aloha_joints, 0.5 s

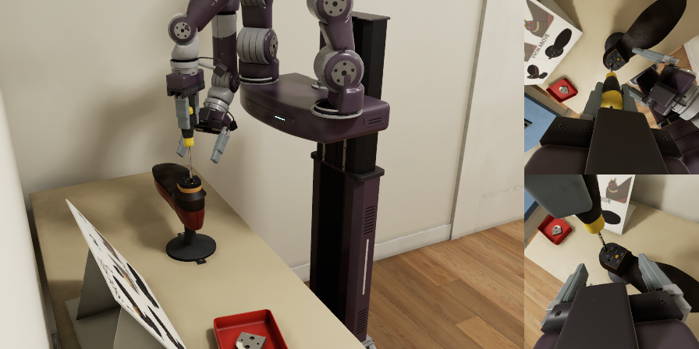R joints -32 0 61 118 0 -44 0, 358 -5 275, 59 37 -72, 52 -85 0, 94. L joints -25 10 26 97 0 47 -31, 397 34 383, 0 0 -100, -83 -56 0, 32. Torso joints 839. Base. Camera 919 1213 795, -48 -78 -40, -85 53 -1
[-0.430, 0.178, 0.447, 1.700, 0.002, 0.817, -0.546, 0.35, -0.555, 0.006, 1.072, 2.056, 0.002, -0.767, 0.001, 1.00, 0.839, 0.000, 0.000, 0.000]

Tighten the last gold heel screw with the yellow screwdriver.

[-0.427, 0.185, 0.448, 1.699, -0.010, 0.810, -1.736, 0.00, -0.555, 0.006, 1.071, 2.056, 0.001, -0.765, 0.001, 1.00, 0.839, 0.000, 0.000, 0.000]
